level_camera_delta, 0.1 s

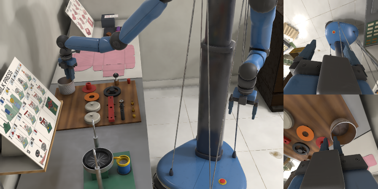R -466 990 1655, 0 100 -1, -90 1 43, 20. L 411 961 1215, 0 100 0, -90 0 43, 94. Base. Camera 1115, -3 57 82, 100 5 0

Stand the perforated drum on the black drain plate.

R498500502500499500500 L500500500 B500500500
